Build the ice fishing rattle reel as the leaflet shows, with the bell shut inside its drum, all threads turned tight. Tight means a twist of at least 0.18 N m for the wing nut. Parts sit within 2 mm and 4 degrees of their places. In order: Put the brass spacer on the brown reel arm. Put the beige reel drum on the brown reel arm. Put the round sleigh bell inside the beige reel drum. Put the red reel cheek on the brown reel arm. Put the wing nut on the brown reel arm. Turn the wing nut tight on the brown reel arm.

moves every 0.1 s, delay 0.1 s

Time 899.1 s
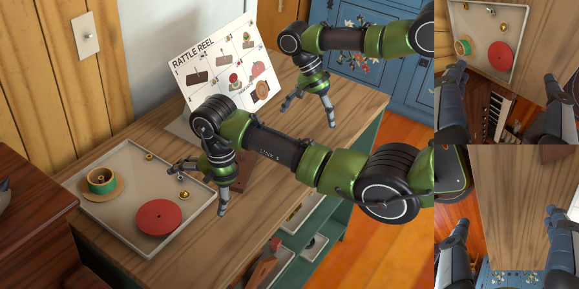C542 R565702508500600500416500555126t500425646i512574647m488574647e619616474 L489695428460588526574548452126t500575645i512426647m488426647e571632374

R503498498 L501499499
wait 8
R501499498500500501500t500501500i500499500m500499500 L501498499500499500500t500499500i500501500m500501500
R497502492500503504500t500505500i500495500m500495500 L499497496502494497500t500491500i500509500m500509500
R491506484500506508500 L497495492504488494500t500488500i500512500m500512500
R485511471499511515500t500504500i500496500m500496500 L493492486506479490500t500489500i500511500m500511500
R480512461497515520500t500504500i500496500m500496500 L491490482507472487500t500489500i500511500m500511500
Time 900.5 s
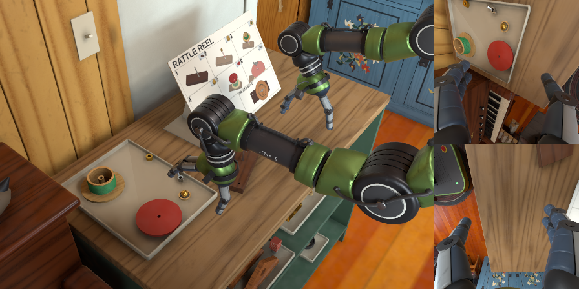C542 R563704506496600500418496558122t500430646i512569647m488569647e623622471 L488694427461589525579546459112t500565646i512436647m488436647e569631374

R481509451495518525500t500504500i500496500m500496500 L489488478508467484500t500489500i500511500m500511500
R485503447492521528500t500504500i500496500m500496500 L488488477508464483500t500489500i500511500m500511500
R494493444488522529500t500504500i500496500m500496500 L487487477508462483500t500489500i500511500m500511500
R504483445484522528500t500504500i500496500m500496500 L488487477507460484500t500489497i500511496m500511496
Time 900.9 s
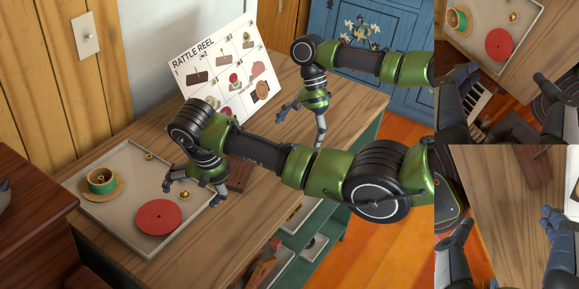C542 R556706491470595498435481573112t500435646i512564647m488564647e639640460 L485691420468593520594534494086t500552646i512449647m488449647e563627370

R514472448480521526500t500504500i500496500m500496500 L488487477506460484500t500489493i500511492m500511492
R522464451478519524500t500504499i500496499m500497499 L488487478505460485500t500488487i500513486m500513486
R528458455477517522500t500504500i500496500m500496500 L488487478505459485500t500488486i500512487m500512487
R530456458476515519500t500504500i500496500m500496500 L488487478504459486500t500489491i500511492m500511492
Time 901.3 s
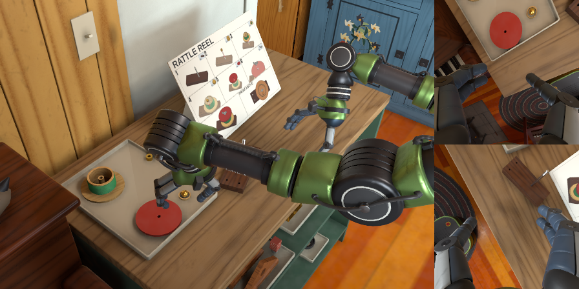C542 R559700476446584491456481588103t500439646i512559647m488559647e655650451 L481688414476596515593518532059t500539639i512463639m488463639e558624367

R531455461476513517500t500505500i500495500m500495500 L488487478503459487500t500490496i500509497m500509497
R529456464476511516500 L488488478501460488500t500495497i500503498m500503498
R525461468477509514500t500504500i500496500m500496500 L490489481500465490500t500496499i500503499m500503499
R520468474480507512500t500505500i500495500m500495500 L492491484500471492500t500493497i500505498m500505498
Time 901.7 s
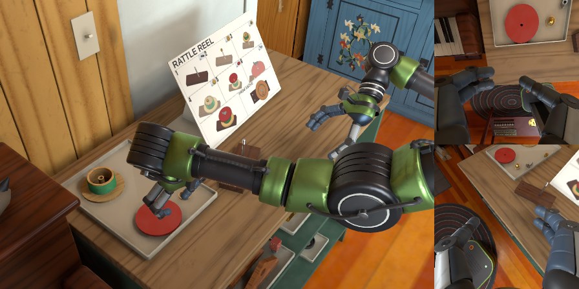C542 R568684462428567481474500597092t500445646i512554647m488554647e676656439 L476684406486599508567503574035t500527629i512474630m488474630e555622362

R513479483486505508500t500505500i500495500m500495500 L495494490500481495500t500488494i500509497m500509497
R507489491t500505500i500495500m500495500 Lt500498500i500502500m500502500
Rt500505500i500495500m500495500 L500498498t500504503i500498502m500498502
Rt500505500i500495500m500495500
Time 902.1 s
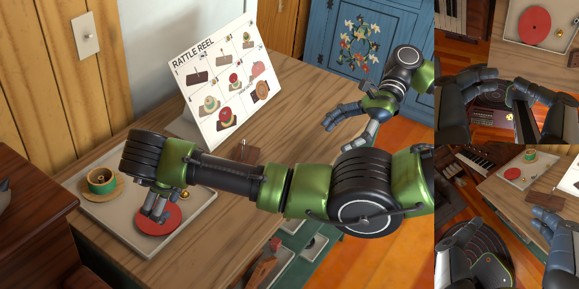C542 R572677456422557476479513597081t500451646i512548647m488549647e681657435 L475682403491599506550499587023t500520627i512480629m488480629e554622360

Rt500505500i500495500m500495500
Rt500505500i500495500m500495500
Rt500505500i500495500m500495500 Lt500501500i500499500m500499500
Rt500505500i500495500m500495500
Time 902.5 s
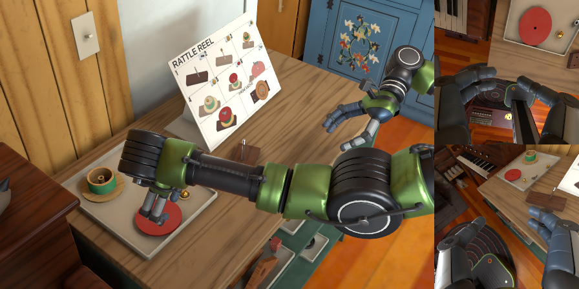C542 R572677456421557475479513597069t500457646i512542647m488543647e681657435 L474682403491599506550499587031t500524630i512477631m488477631e554622360

R502500500t500505500i500495500m500495500 L503498499
R502500500t500505500i500495500m500495500 L504498499
Rt500505500i500495500m500495500
R502499499t500505500i500495500m500495500
